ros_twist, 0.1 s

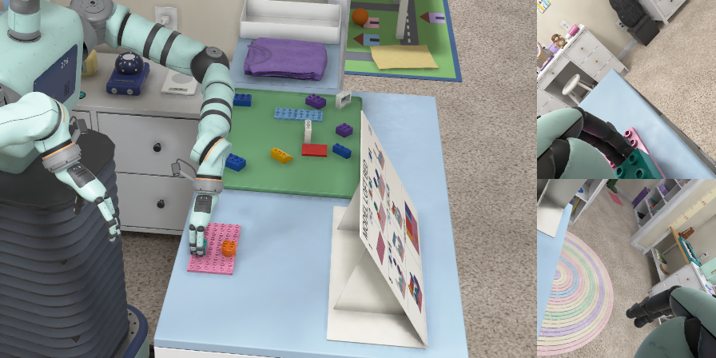R 412 -390 272, 0 0 -100, 93 -38 0, 81, tips 13 -10 103, 18 89 104, 3 90 105. L 488 -117 23, -1 -2 -100, -23 97 -2, 26, tips 12 -19 104, 17 -57 105, 4 -58 104. Base. Camera 1026 -1397 1204, -23 77 -59, 95 31 3

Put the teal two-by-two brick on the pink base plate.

right_twist: {linear: {x: 0.000, y: 0.000, z: 0.000}, angular: {x: 0.00, y: 0.00, z: 0.00}}
right_gripper: {position: 0.081}
right_thumb: {thumb_x: 0.000, thumb_y: 0.000, thumb_z: 0.000}
right_index: {index_x: 0.000, index_y: 0.000, index_z: 0.000}
right_middle: {middle_x: 0.000, middle_y: 0.000, middle_z: 0.000}
left_twist: {linear: {x: 0.001, y: -0.002, z: 0.011}, angular: {x: 0.00, y: 0.00, z: 0.00}}
left_gripper: {position: 0.011}
left_thumb: {thumb_x: -0.007, thumb_y: 0.056, thumb_z: 0.020}
left_index: {index_x: 0.002, index_y: -0.041, index_z: 0.013}
left_middle: {middle_x: -0.001, middle_y: -0.017, middle_z: 0.003}
cmd_vel: {linear: {x: 0.000, y: 0.000}, angular: {z: 0.00}}
